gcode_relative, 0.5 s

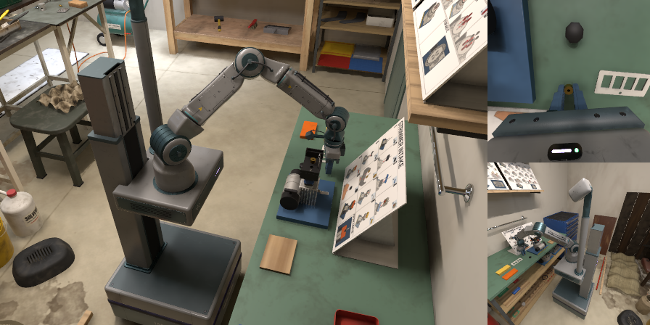R 588 220 19, 0 1 -100, -19 98 1, 16. Base. Camera 621 -967 987, -23 74 -63, 96 30 0

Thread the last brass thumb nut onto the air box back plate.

G91 G1 X-0.4 Y-0.3 Z85.4 A0.0 B-0.1 C32.0 S10.9
